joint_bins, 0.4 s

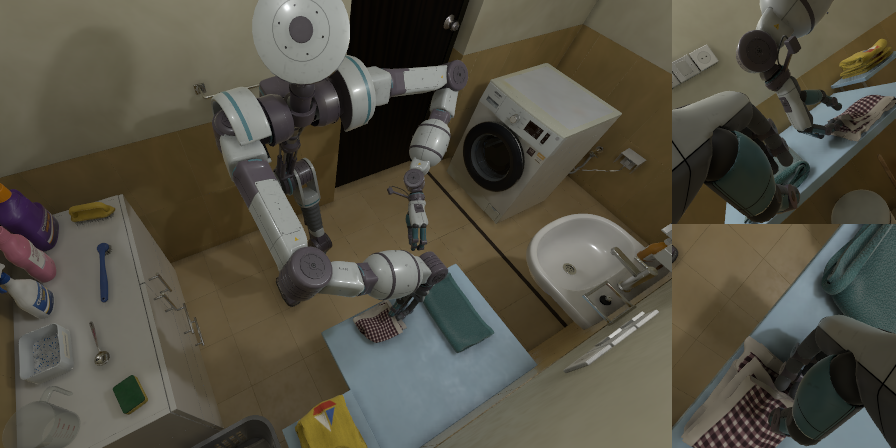R joints 93 9 -108 82 -110 82 170, 637 45 854, 10 -78 -62, 9 63 -77, 22, tips 21 37 153, 30 80 154, 6 80 154. L joints 27 85 -61 133 -50 -28 113, 467 265 912, 46 -25 -85, -76 39 -52, 24, tips 21 -36 153, 30 -80 154, 6 -81 154. Torso joints 534. Base. Camera 851 -450 2055, -45 36 -82, 55 83 6

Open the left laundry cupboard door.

128 129 134 130 129 123 129 48 128 128 128 128 128 128 128 128 128 128 128 128 128 128 128 128 52 128 128 128 128 128 128 128 128 128 128 128 128 128
